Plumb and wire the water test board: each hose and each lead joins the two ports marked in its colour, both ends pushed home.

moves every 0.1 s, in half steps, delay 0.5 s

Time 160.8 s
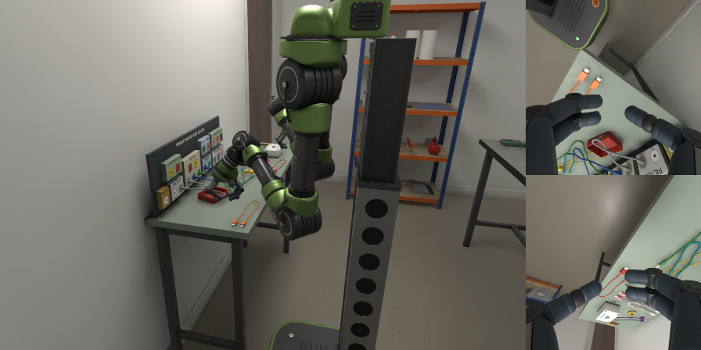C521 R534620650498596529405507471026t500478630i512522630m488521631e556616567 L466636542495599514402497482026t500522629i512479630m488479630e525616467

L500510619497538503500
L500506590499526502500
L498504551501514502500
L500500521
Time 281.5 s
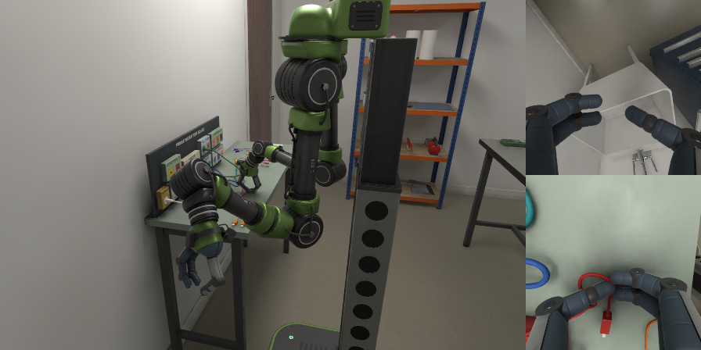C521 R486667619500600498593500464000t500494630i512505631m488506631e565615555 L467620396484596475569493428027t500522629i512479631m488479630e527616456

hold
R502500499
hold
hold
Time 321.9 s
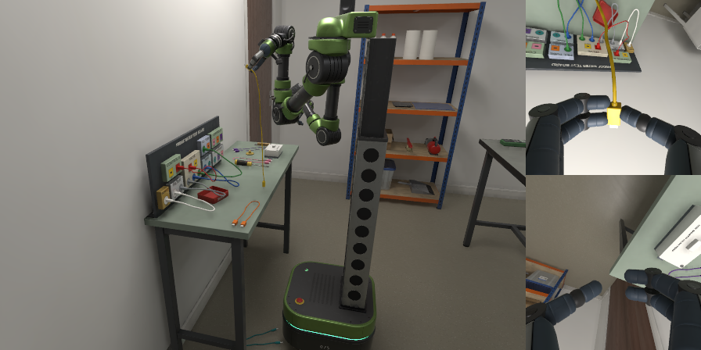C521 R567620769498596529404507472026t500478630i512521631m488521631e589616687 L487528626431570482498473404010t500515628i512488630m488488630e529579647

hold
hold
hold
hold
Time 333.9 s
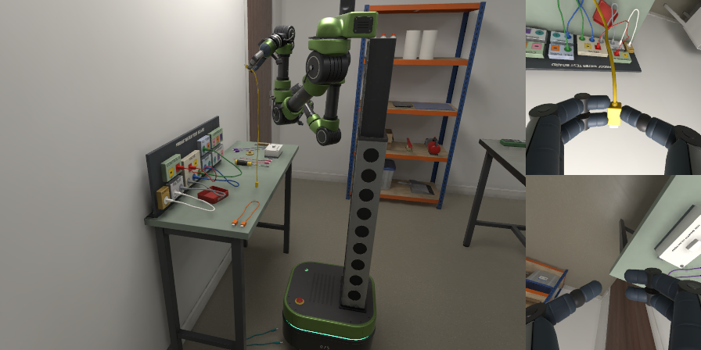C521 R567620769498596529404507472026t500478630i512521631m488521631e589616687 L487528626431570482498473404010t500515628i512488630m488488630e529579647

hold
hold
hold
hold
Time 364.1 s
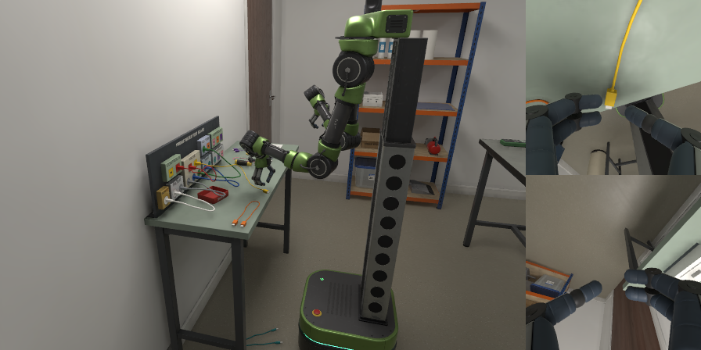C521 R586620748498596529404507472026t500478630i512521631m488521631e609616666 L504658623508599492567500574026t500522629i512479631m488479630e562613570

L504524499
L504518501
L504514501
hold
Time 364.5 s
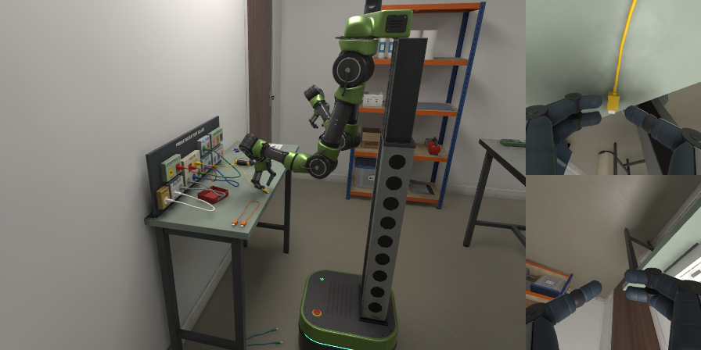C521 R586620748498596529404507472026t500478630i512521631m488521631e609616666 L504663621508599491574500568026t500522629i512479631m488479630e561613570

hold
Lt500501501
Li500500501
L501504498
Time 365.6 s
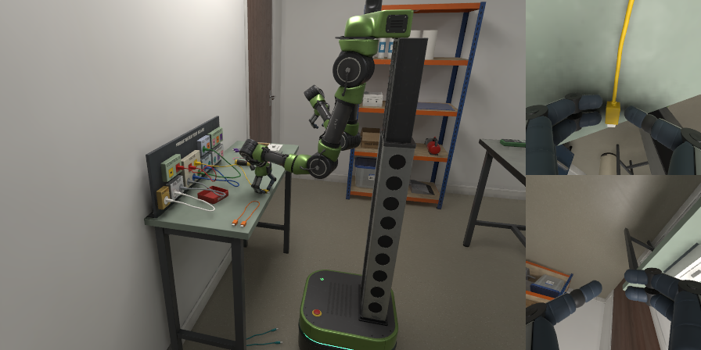C521 R587620748498596529404507472026t500478630i512521631m488521631e609616666 L505668622508599492574500567025t500521629i512479630m488479630e561613570

Lt500493497i500507498
Lm500508497
L502492499i500508497
L502478499
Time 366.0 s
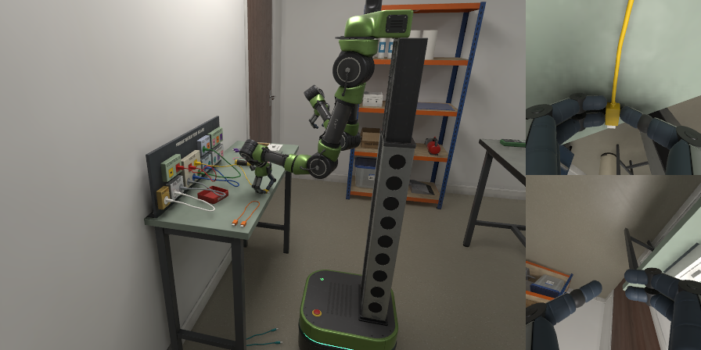C521 R586620748498596529404507472026t500478630i512521631m488521631e609616666 L504669622508599492574500567011t500513626i512485628m488485629e561613570

L501444498506496505500t500494498i500507497
L501400498512488511500t500496499i500505497m500506497
L505394496512486513500
L505426496509490508500t500495498i500506497
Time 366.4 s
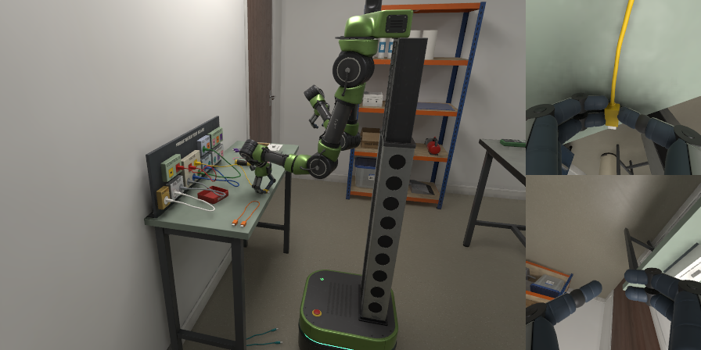C521 R586620748498596529404507472026t500478630i512521631m488521631e609616666 L504668622508599491574500567010t500513626i512486629m488486630e561613570

Lt500494497i500507497m500507496
Lt500492496i500508496m500508496
hold
Lt500491496i500509495m500509495
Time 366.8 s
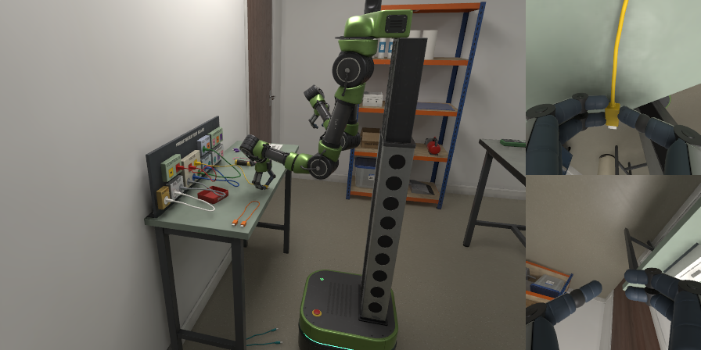C521 R586620748498596529404507472026t500478630i512521631m488521631e609616666 L504660622505600494572500569010t500513627i512486630m488486630e563614569

L501498498501502502500t500492496
L503490497504510513500
L506482498510522526500
L508472500514538540500
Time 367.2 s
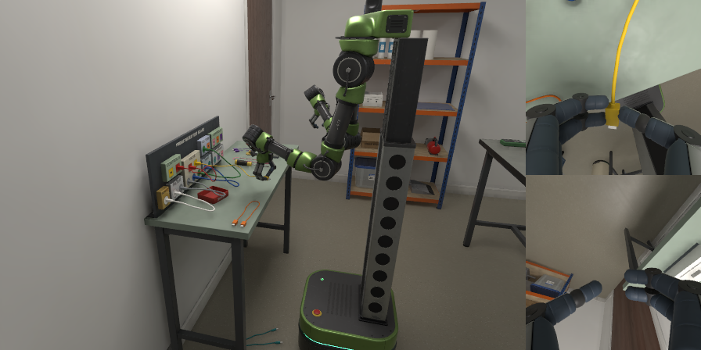C521 R587620748498596529404507472026t500478630i512521631m488521631e609616666 L505651622502600498569500572010t500513627i512486630m488486630e565614568

L509462503515550550500
L509458508514558554500t500494498i500508496m500508496
L509454510515562556500t500496499i500507497m500506497
L508452512512566555500
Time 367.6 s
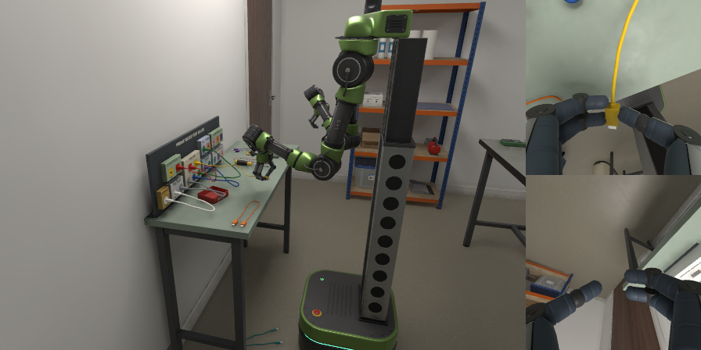C521 R586620748498596529404507472026t500478630i512521631m488521631e609616666 L505650622498600499572502570010t500513627i512486630m488486630e567615567

L508450512508566554500t500495498
L508450514503568553500
L507448517501568552500
L507444517499570552500
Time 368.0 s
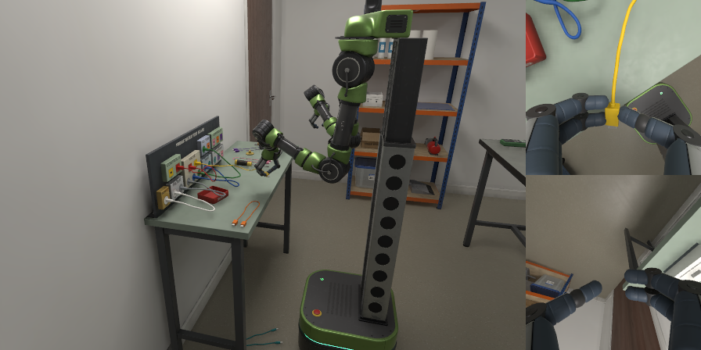C521 R587620748498596529404507472026t500478630i512521631m488521631e609616666 L505645623474596511584517551010t500513627i512486630m488486630e573616564

L503440516497570553500
L497438509495568552500
L490436503491564553500
L479438492486560552500
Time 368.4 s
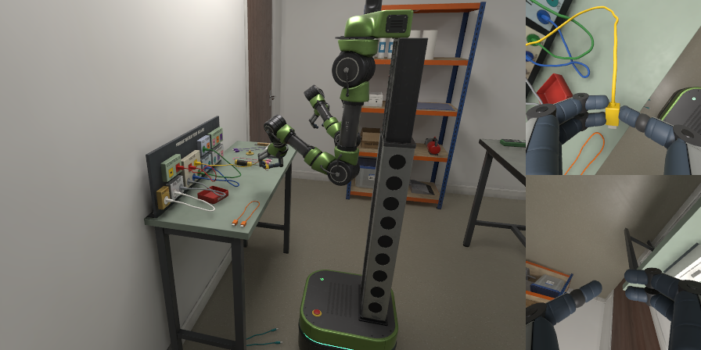C521 R586620748498596529404507472026t500478630i512521631m488521631e609616666 L506635626451581533587547513010t500514628i512486630m488486630e582616558

L470440482483556549500
L459444468478552546500
L454450457474548545500
L447458449467544543500
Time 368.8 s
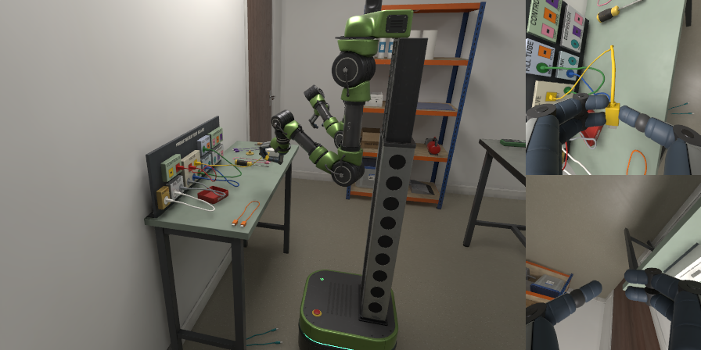C521 R586620748498596529404507472026t500478630i512521631m488521631e609616666 L505625629446566553567571479010t500514628i512486630m488486630e584616557

L443462442462542541500t500494497i500507495
L437464437458538535500t500493497i500508495m500507497
L432468433453538533500t500492496i500509494m500508496
L422472429450536528500t500491496m500509496
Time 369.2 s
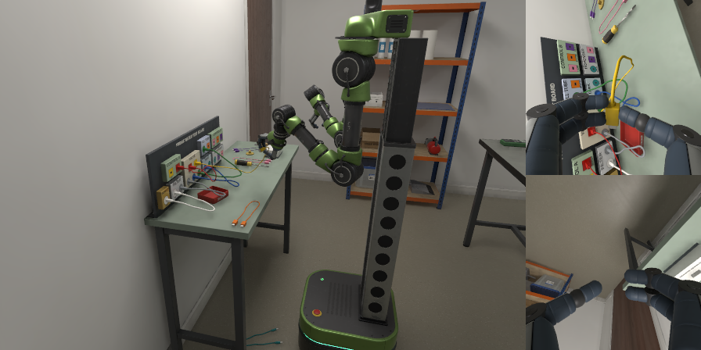C521 R586620748498596529404507472026t500478630i512521631m488521631e609616666 L499615626448556564533583454010t500514628i512486630m488486630e582616558

L415478425446534522500i500510494
L403488421443532513500
L394500417441530505500
L384516420440528495500
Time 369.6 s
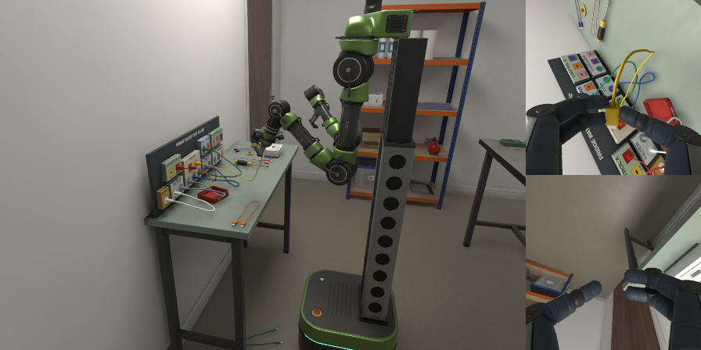C521 R586620748498596529404507472026t500478630i512521631m488521631e609616666 L489608616451559564500574432010t500513628i512486630m488486630e575616562

L381528423443524486500
L380538425449520476500
L380544427456516471500
L381546431465510467500
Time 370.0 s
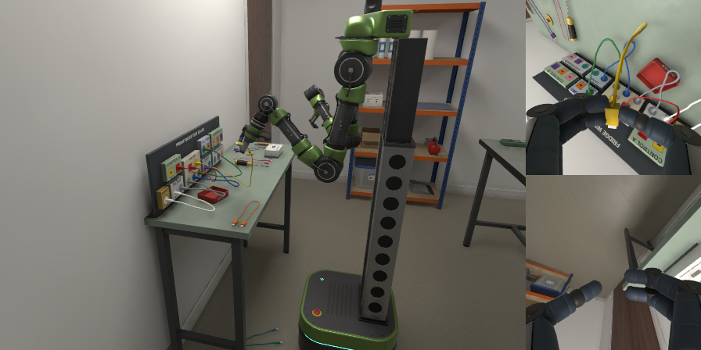C521 R586620748498596529404507472026t500478630i512521631m488521631e609616666 L474605603456572553476548415010t500513628i512486630m488486630e560614566

L383548437473506466500
L391546451480502466500
L398544468487500470500
L401546490
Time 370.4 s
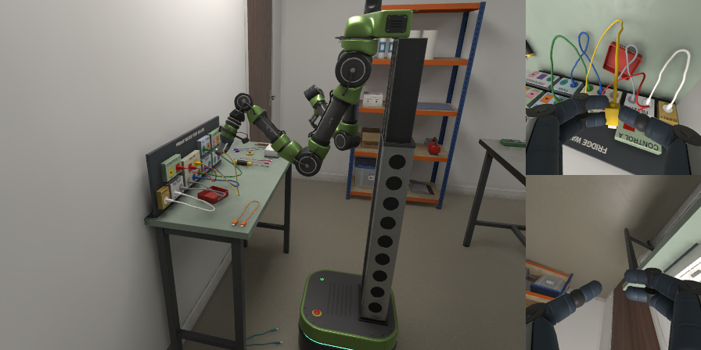C521 R586620748498596529404507472026t500478630i512521631m488521631e609616666 L456610591468588535467524409010t500513628i512486630m488486630e545609569

L404550508496500495500
L419544516499500502500
L440532516
L466516512
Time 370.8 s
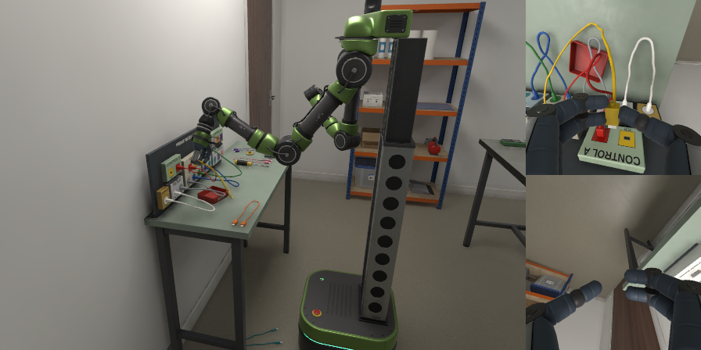C521 R586620748498596529404507472026t500478630i512521631m488521631e609616666 L433619579491598518466514407010t500513628i512486630m488486631e521593570

hold
Lt500493497m500508496
L502500501t500495498i500508495m500506497
hold
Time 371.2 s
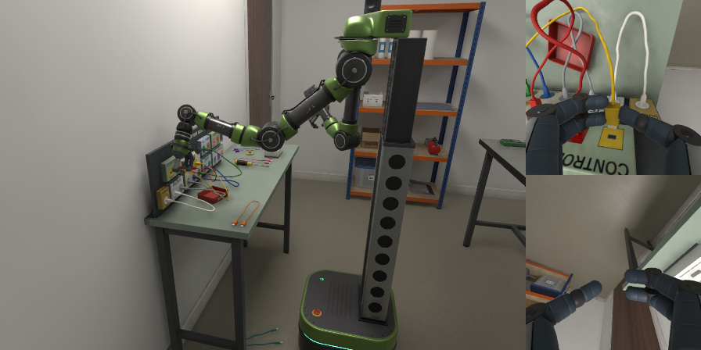C521 R586620748498596529404507472026t500478630i512521631m488521631e609616666 L419626579497599516467514407010t500513628i512486630m488486631e511584571

hold
L499498502501500502500
L493496506499498502500
L492496507
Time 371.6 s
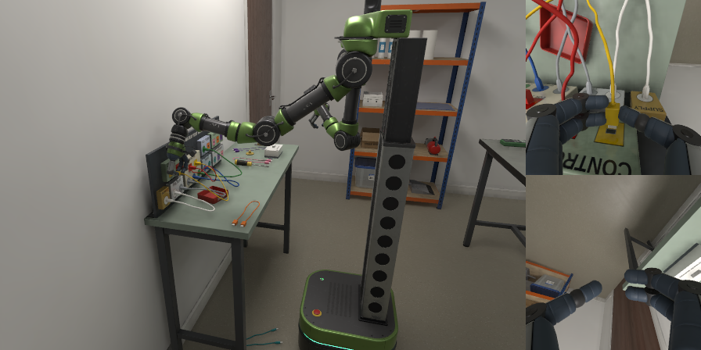C521 R586620748498596529404507472026t500478630i512521631m488521631e609616666 L414629580495599516467513407010t500513628i512486630m488486631e508580572

L491496505499500502500
L492498502
L492498502
L490498503
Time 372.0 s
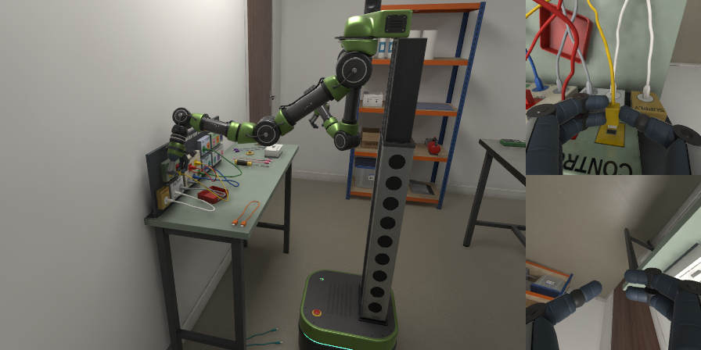C521 R586620748498596529404507472026t500478630i512521631m488521631e609616666 L414629580495599516467513407010t500514628i512486630m488486631e508580572

L489498503t500493497i500509494m500507496
L489498503t500492496i500510494m500508496
L490498503t500491495i500510493m500509495
hold
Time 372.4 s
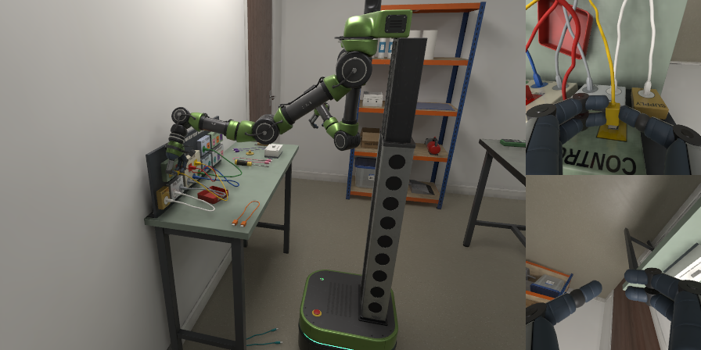C521 R586620748498596529404507472026t500478630i512521631m488521631e609616666 L412629581494599515467512406010t500514628i512486630m488486631e506578573

Lt500491496
Li500511494
hold
hold
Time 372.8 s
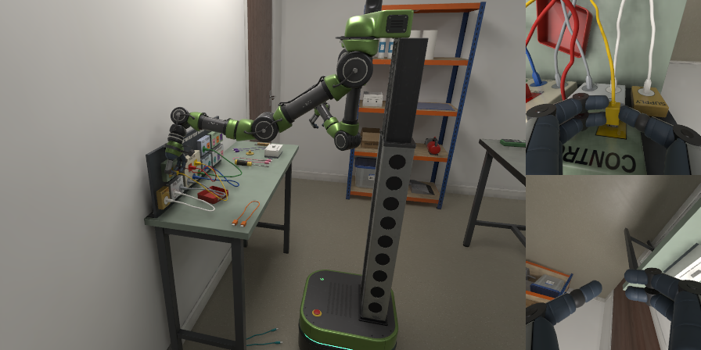C521 R587620748498596529404507472026t500478630i512521631m488521631e609616666 L411629581494599515467512406010t500513628i512486630m488486631e505576573

hold
L489498503t500488493i500514492m500512493
L483498505t500487492i500515491m500513492
L479496506
L475494507t500486491i500513494
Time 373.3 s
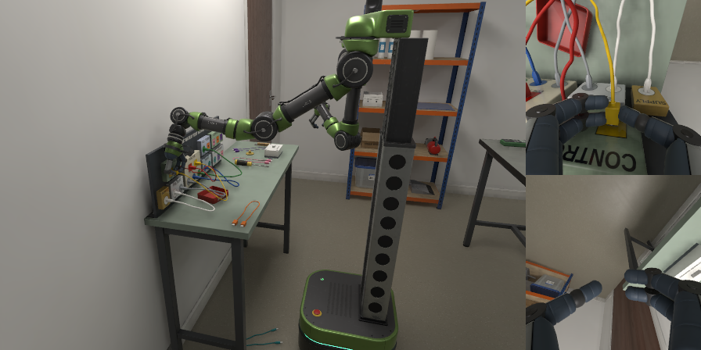C521 R587620748498596529404507472026t500478630i512521631m488521631e609616666 L411629581494599515467512406010t500513628i512486630m488486631e505576573

L481494506t500485490i500514493
L483494505m500514492
L490496503
L500498500
L504498499
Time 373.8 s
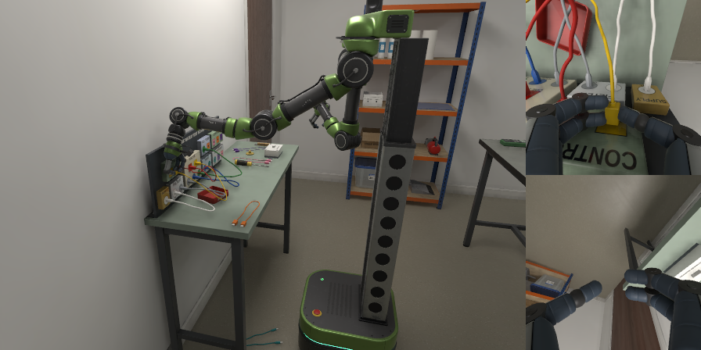C521 R587620748498596529404507472026t500478630i512521631m488521631e609616666 L410629582494599515467512406009t500512627i512486630m488486630e504574574

L508498500
L502498501
L499496502
L497496503
